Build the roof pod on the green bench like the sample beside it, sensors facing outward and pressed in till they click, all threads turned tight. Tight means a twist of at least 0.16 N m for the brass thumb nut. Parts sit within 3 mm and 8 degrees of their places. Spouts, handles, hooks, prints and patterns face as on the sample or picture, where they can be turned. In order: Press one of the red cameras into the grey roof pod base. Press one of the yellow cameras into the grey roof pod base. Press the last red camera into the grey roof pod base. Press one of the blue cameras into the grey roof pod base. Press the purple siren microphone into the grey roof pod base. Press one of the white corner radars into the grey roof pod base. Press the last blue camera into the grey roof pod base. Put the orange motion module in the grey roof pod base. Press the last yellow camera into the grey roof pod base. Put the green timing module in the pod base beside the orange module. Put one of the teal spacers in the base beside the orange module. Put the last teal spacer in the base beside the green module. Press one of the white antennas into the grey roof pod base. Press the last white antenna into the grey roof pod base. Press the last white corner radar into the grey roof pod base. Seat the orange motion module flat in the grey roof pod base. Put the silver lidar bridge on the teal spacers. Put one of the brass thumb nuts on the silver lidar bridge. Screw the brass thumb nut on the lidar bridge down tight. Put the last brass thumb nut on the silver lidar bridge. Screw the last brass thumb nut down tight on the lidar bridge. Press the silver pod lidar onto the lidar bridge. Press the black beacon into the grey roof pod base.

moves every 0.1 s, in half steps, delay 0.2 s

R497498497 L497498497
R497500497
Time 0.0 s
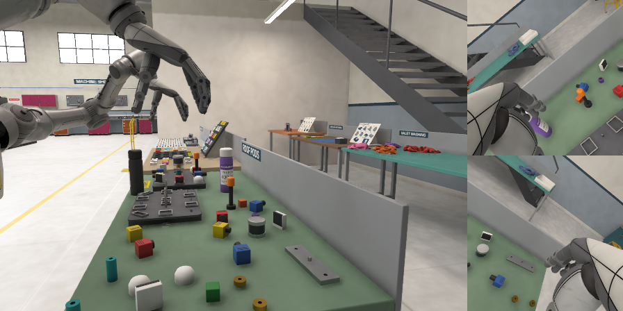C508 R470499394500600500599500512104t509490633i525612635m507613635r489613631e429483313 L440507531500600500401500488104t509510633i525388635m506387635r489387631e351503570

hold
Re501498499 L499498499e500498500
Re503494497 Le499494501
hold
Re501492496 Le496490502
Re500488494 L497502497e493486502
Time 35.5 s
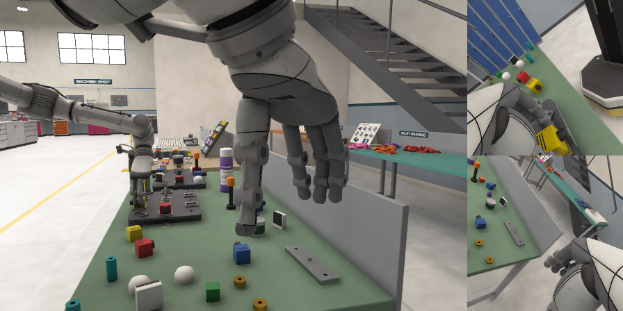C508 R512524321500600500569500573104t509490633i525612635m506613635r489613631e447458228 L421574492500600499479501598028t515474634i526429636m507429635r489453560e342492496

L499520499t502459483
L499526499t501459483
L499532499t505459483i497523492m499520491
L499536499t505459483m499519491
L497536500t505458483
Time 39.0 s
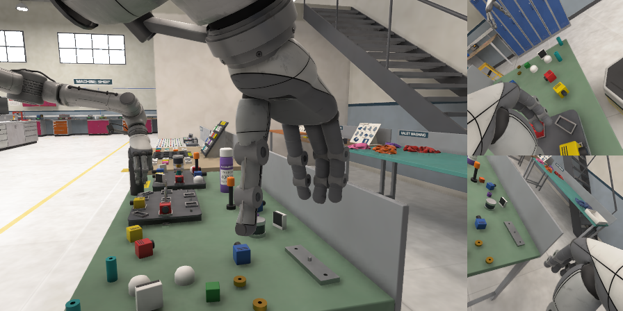C508 R512524321500600500569500573104t509490633i525612635m506613635r489613631e447458228 L422555493500600500450500586045t514480634i525419636m507419635r489456571e330480499

L501458501499464499500
L501460501500464500500
L501460501500464500500
L503460503500464500500
L502458504501462499500
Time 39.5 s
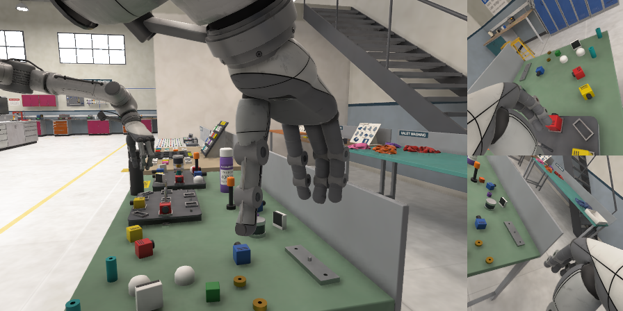C508 R512524321500600500569500573104t509490633i525612635m506613635r489613631e447458228 L423543494499600500421499561045t514480634i525419636m507419635r489456571e321469500

L501460501501462499500e479464497
L500460500500464500500
L501460501500464500500
L501464501500464500500
L503466500500464500500
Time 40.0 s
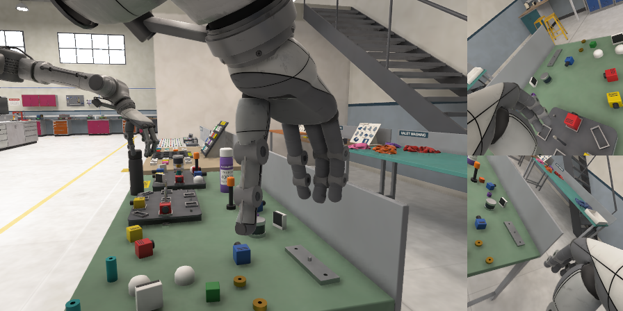C508 R512524321500600500569500573104t509490633i525612635m506613635r489613631e447457228 L424532495499600500405499530045t514480634i525419636m507419635r489456571e315460499

L501468501500462500500
L501476501501464499500
L501484501500470497500
L500492500499478499500
L499500501500486500500
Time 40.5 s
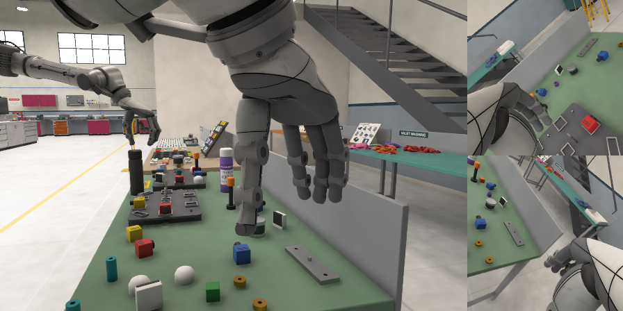C508 R512524321500600500569500573104t509490633i525612635m507613635r489613631e447457228 L425524495499600500400499500045t514480634i525419636m507419635r489456571e313458499

hold
L499500499
L497498497500500500500
hold
L499498499
B502506501
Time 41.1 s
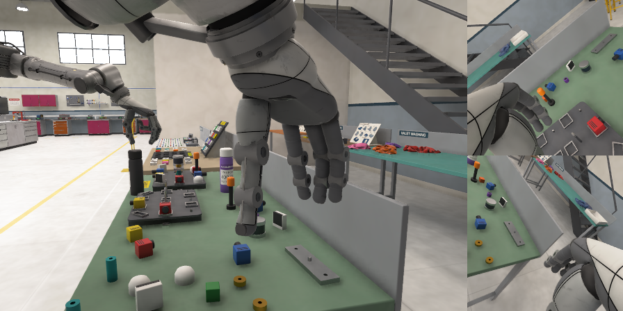C508 R512524321500600500569500573104t509490633i525612635m506613635r489613631e447457228 L425524495499600500401499488045t514480634i525419636m507419635r489456571e312458499

B505516503
B509528505
B512539507
B514548509
B516555510
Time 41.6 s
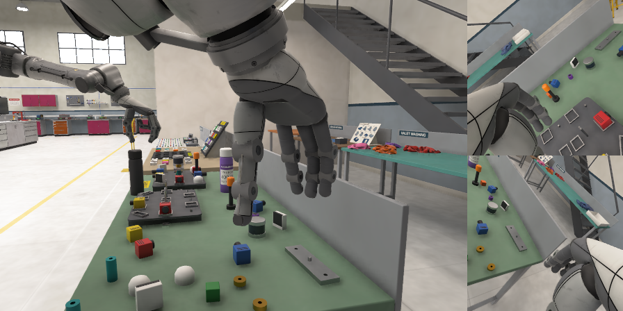C508 R510524334500600500568500574104t509490633i525612635m506613635r489613631e447458241 L421524507499600500401499487045t514480634i525419636m507419635r489456571e308459510

B518559511
B519562512
B519562512
B518561511
B517557511
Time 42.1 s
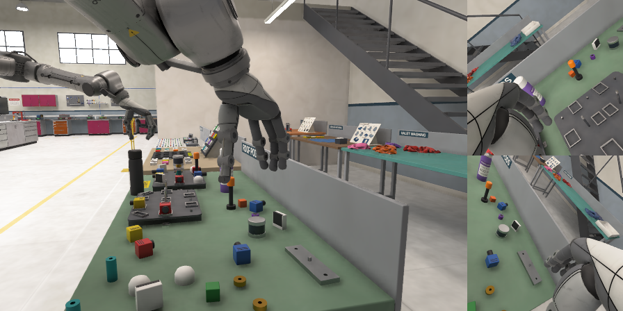C508 R504524374500600500564500577104t509490633i525612635m506613635r489613631e445457278 L408524544499600500401499483045t514480634i525419636m507419635r489456571e295459541

B515550510
B513542508
B510533506
B506522504
B503510502
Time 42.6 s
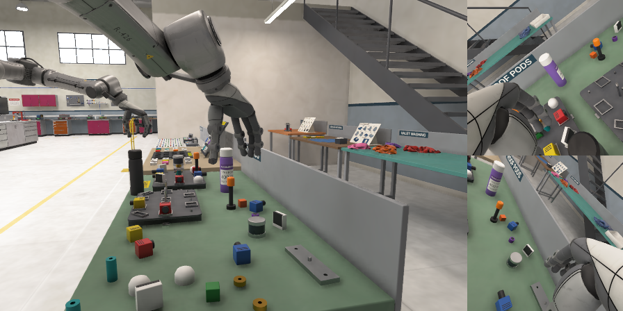C508 R498523407500600499562500579104t509490633i525612635m507613635r489613631e442457308 L396524573500600499402500480045t514480634i525419636m507419635r489456571e284458566

hold
hold
hold
hold
hold
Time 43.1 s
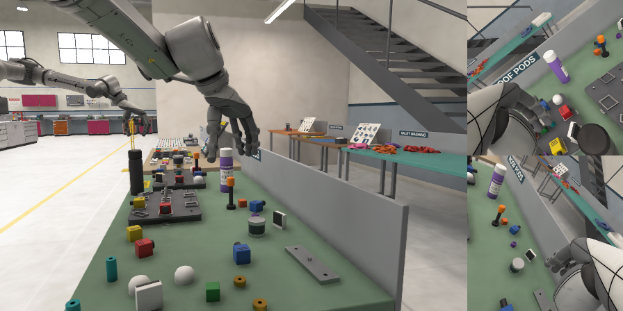C508 R498524409500600500562500579104t509490633i525612635m506613635r489613631e442457311 L395524575500600500402500479045t514480634i525419636m507419635r489456571e283459568

hold
hold
hold
hold
hold
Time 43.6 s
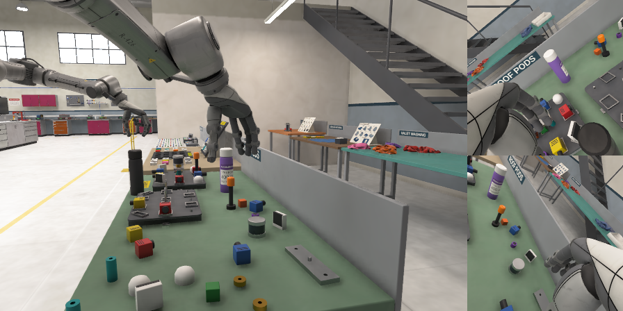C508 R497524409500600500562500579104t509490633i525612635m506613635r489613631e442457311 L395524575500600500402499479045t514480634i525419636m507419635r489456571e283459568

hold
Rr499483501
Rr499454491
Ri501500500r500435460
Rr501453443
Rr502481454
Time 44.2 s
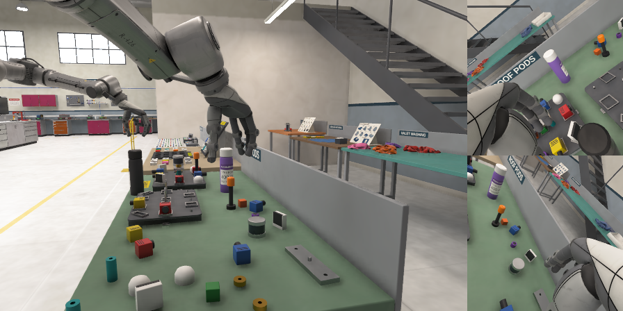C508 R497524409500600500562500579104t509490633i525612635m506613635r488562618e442457311 L395524575500600500402499479045t514480634i525419636m507419635r489456571e283459568

hold
Rr500500494
Rt500503501i500498501m500499500r500500498
R493496502500496500500t501506501i500495501m500495500
R488496505500492500500t501509500i500492500m500492500
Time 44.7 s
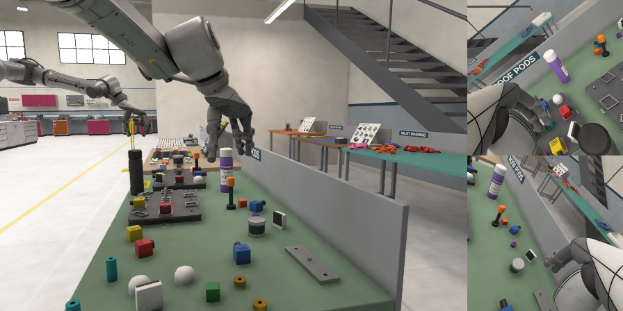C508 R497524409500600500562500579104t509490633i526612635m507613635r489543572e442457311 L395524575500600500402499479045t514480634i525419636m507419635r489456571e283459568

R477500511500484500500t502510500i500492499m500490500
R463508518500476500500t502509500m500490500
R453518522500468500500t502510500i500494499m500490500
R449528524500464500500t502510500i500492500m500490500
R449534524500464500500t502510500i500490500m500489500
